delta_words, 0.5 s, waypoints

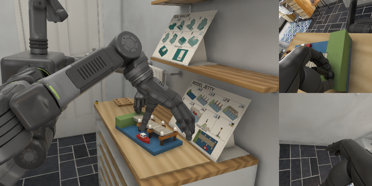R 65 243 517, 0 100 0, 97 0 -25, 96, tips 15 -12 123, 21 106 124, 4 106 125, -13 107 122, -28 104 102. L -1 449 1211, 0 100 1, 33 -1 94, 22, tips 15 -28 125, 25 -64 125, 7 -65 125, -10 -43 56, -22 -42 51. Base. Camera 1295, 0 27 96, 100 0 0

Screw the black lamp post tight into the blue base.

R left 2 up 1 away 1 tipaway 0 L left 2 away 1 ccw 59 open 10t499505500i499495500m500495500r500502508l500501506 B500500500
